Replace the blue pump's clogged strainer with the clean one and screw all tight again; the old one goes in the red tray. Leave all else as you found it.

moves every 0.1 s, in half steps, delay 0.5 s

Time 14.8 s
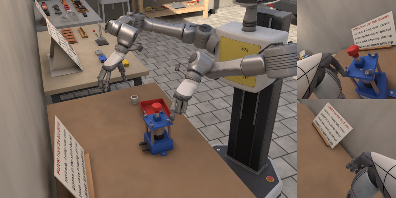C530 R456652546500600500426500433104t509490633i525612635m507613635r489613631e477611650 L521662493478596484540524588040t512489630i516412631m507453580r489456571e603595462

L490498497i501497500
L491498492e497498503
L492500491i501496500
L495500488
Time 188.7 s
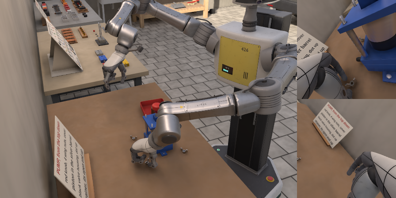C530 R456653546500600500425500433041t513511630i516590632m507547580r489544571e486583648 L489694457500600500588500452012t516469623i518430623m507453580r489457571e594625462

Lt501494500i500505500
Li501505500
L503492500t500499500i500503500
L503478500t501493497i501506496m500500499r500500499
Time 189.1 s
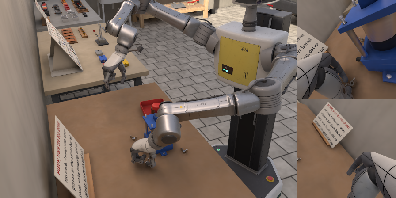C530 R456653546500600500425500433041t513511630i516590632m507547580r489544571e486583648 L489694457500600500588500452001t518461623i519435624m507453580r489457571e594625462

L504458501t501487493i502512492m500500496r500500497
L504438501t502482491i503516490r500500497
L504416501t502483492m500500497r500500497e498458506
L504398501t502484493m500500497r500500497e495448509
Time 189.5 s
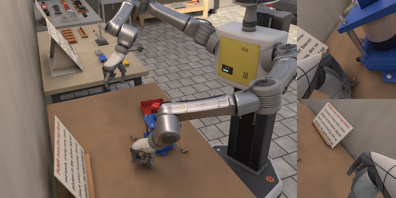C530 R456653546500600500425500433041t513511630i516590632m507547580r489544571e486583648 L489694457500600500588500452000t518456623i519439625m507453580r489457571e594625462

L503388505t501484493m500500497r500500497e495446512
L507388511500498500500t502484492m500500497r500500497e499448510
L515402529500494500500t502484492m500500497r500499497e516446503
L526426556500488500500e532442496
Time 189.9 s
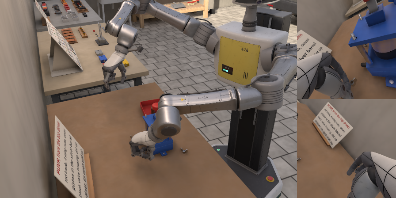C530 R456653546500600500425500433041t513511630i516590632m507547580r489544571e486583648 L489684457500600500588500452000t519454622i521441623m507453577r489457569e595621461

L531456566501488498500t502484493m500500497r500499497e536454494
L529484559e525474495
L519498537m500499497r500499498e513490498
L509504518e499498502
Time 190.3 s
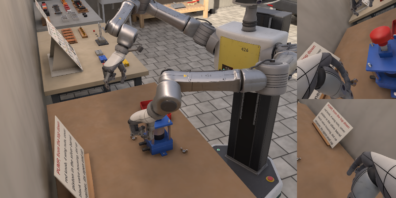C530 R456653546500600500425500433041t513511630i516590632m507547580r489544571e486583648 L489661459499600499588500453000t519454622i523441623m507453573r489456565e596608462

hold
Lt503484492r500499499
hold
L504504498
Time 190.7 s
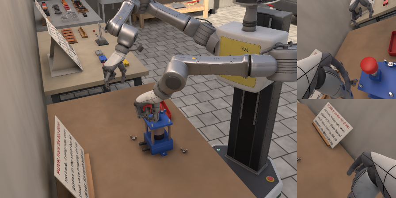C530 R456653546500600500425500433041t513511630i516590632m507547580r489544571e486583648 L495653471500600499591500459000t519454622i523441623m507453570r489455561e604597461

L503516497
L501520496
L501514498
L502508501500500503500
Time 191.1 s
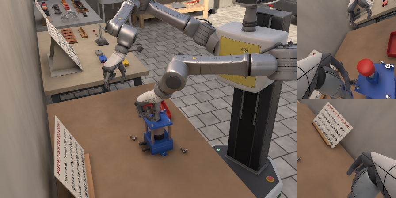C530 R456653546500600500425500433041t513511630i516590632m507547580r489544571e486583648 L495654473500600500591500459000t519454622i523441623m507452568r489454560e605596461

L502504501
hold
L506500500t505484492
Lt505484492
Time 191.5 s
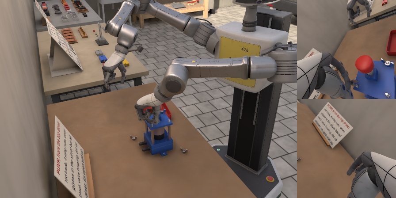C530 R456653546500600500425500433041t513511630i516590632m507547580r489544571e486583648 L495657472501600500591500459000t519454622i523441623m507452568r489454560e604598460

L508500499t505484492
Lt505484492
L504500501t506484492i500516491
L502502501t506484492
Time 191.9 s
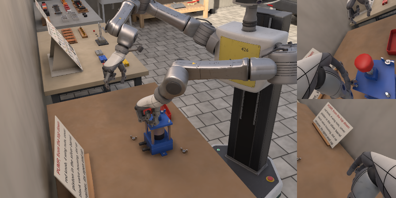C530 R456653546500600500425500433041t513511630i516590632m507547580r489544571e486583648 L495658472499600500591501459000t519454622i523441623m507452568r489454560e605599460

L502504501t506484492i501515491
L502502501t506484492i503514492
Lt506484492
L502500501t506484492i502515492
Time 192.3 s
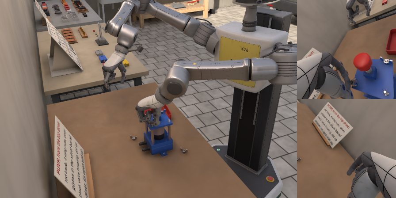C530 R456653546500600500425500433041t513511630i516590632m507547580r489544571e486583648 L495658472499600500591501459000t519454622i523440623m507452568r489454560e605599460

Lt506484492
Lt506484492
Lt506484492i501516491
Lt505488495i500513493
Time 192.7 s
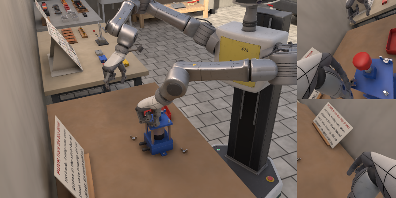C530 R456653546500600500425500433041t513511630i516590632m507547580r489544571e486583648 L495659472499600500591501459000t519454622i520440623m507452568r489454560e605599460

Lt502496498i501504498
L502500501t500500499i502500500
Lt500501500i500499500
L504500501
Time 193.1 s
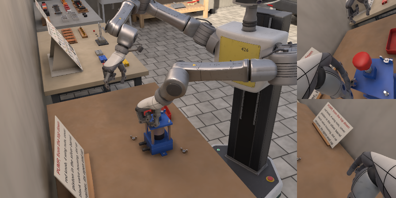C530 R456653546500600500425500433041t513511630i516590632m507547580r489544571e486583648 L495659472499600500591501459000t519454622i522440623m507452568r489454560e605600460

Lt500501500i500499500
Lt499503500i500497500
Lt499509500i499493500m500501504r500501503
Lt498512500i497491500m500501507r500501506
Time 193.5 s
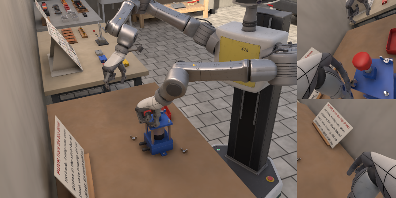C530 R456653546500600500425500433041t513511630i516590632m507547580r489544571e486583648 L495660472499600500591501459000t519455622i522439624m507452568r489454560e605600460

L507500501505500504500t498512500i497489500m500502508r500501507
L513500500510502506500t498511500i497489500m500500507r500501506
L517500499513502509500t498511500i497489500m500500505r500501505
L517500499514500512500t498511501i498490503r500501504
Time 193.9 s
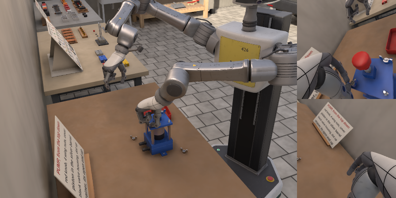C530 R456653546500600500425500433041t513511630i516590632m507547580r489544571e486583648 L495660472499600500591501459000t518458622i522437624m507452568r489454560e605600460

L517500499517500511500t498511505i499490506r500501502
L517502501517502511500t498510507i500490509
L517502499517502511500i500494505m500500501e521532484
L516500500515502510500i500499501e519528487
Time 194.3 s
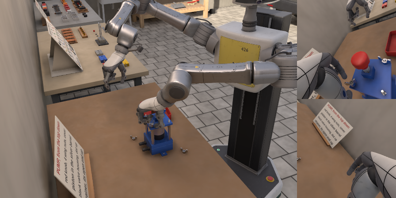C530 R456653546500600500425500433041t513511630i516590632m507547580r489544571e486583648 L496660472496600505591505458019t516473622i518423624m507453578r489455568e607601458

L517500501510500506500e516520490
L517502504505500504500t500501500e514512493
L517500504t500501500e511504496
L517500504
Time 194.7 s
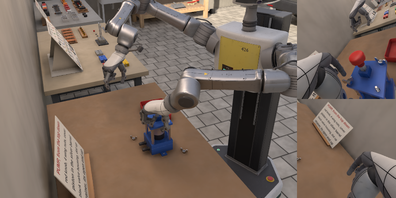C530 R456653546500600500425500433041t513511630i516590632m507547580r489544571e486583648 L499660473488598516589518459040t513487628i517409632m507453580r489457571e613607454

L516498503
L516498503
hold
L506500502
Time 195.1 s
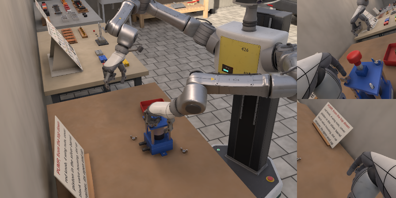C530 R456653546500600500425500433041t513511630i516590632m507547580r489544571e486583648 L502661473483596522588524460041t513488630i517409632m507453580r489457571e618610452

hold
hold
R512500473500490500500t500501498i500499498 L507498504
R524502444500480500500t501505495i500495495e490500450 L513498506501500498500
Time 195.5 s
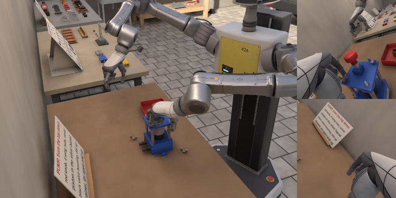C530 R456653546500600500425500433041t513511630i516590632m507547580r489544571e486583648 L505661474483596522588525460041t513489630i516409632m507453580r489457571e621609451

R535508419500472500500t502508492i501492492e487502429 L517498501
R539514405499468502500t502509494i501491494 L515498497
R542520402499466502500t502509497i501491497 L515498494
R542528402499468502500i501490500 L515498494i500504499
R539540405497470500500t501504500i501495500 L515498492i500506499
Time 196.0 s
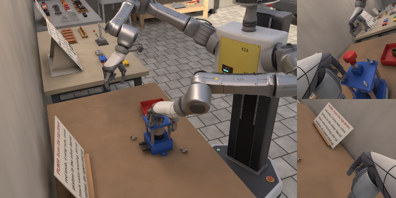C530 R457653544500600500427500431040t513512630i516590631m507547580r489544571e486584646 L505661474484596522588524460041t513489630i516409632m507453580r489457571e622609451

R537552413498472499500t501503500i501495500 L512498489
R532566425500478500500t501504500i500497500e491550421 L509498487i500506500
R527572437497484500500e496546428 L504498485i499505500
R519564456497490500500t500501500 L502498486
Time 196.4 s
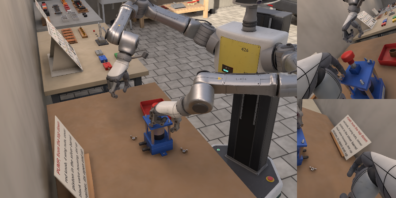C530 R464657525500600501445501417025t515522622i517579623m507547580r489544571e483585631 L508661474484596523588524460043t513489630i516406632m507453580r489457571e624608450

R512546473497494500500t500505499i501494498m500500499r500500499 L499498486i499503500
R506524490t500501500i500499500m499500500r500500501 L495498488
Rt500503499i500498499r500499500 L491498489i499500500
Rt500500501i500503501m500500501r500500501 L488498492
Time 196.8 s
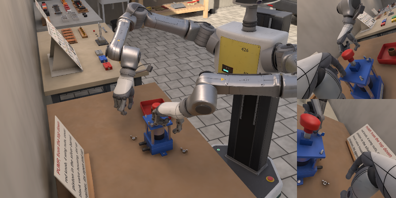C530 R471668506500600501462501407016t516527622i518572624m507547580r489544571e481594613 L510661472484596523588524460041t513489630i517409631m507453580r489457571e626609450

L488498495i499498500
L488500498i499497500
L487500502i499496500
L488498505i499495500
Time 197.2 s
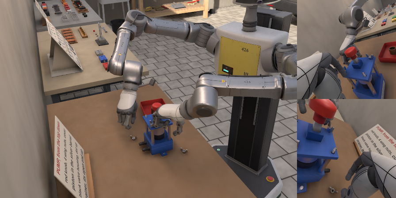C530 R474678499500600500467500405010t516531622i518568623m507547580r489544571e480600605 L509661469484596523588524460039t513489630i517413631m507453580r489457571e626610449

L488498508i499495501
L490498512i499494501
L493498515
L496498517i500495500
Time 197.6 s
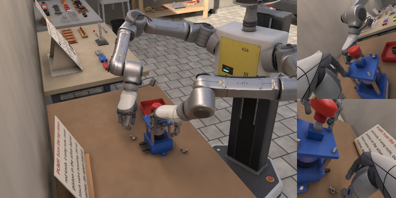C530 R474678499500600500467500405012t516531623i518571624m507547580r489544572e480600606 L507661467484596523588524460039t513489630i516413631m507453580r489457571e623611450

L499498520e492496504
L502498520e492494504
L506498521i501497500e496496502
L510498519i502498500
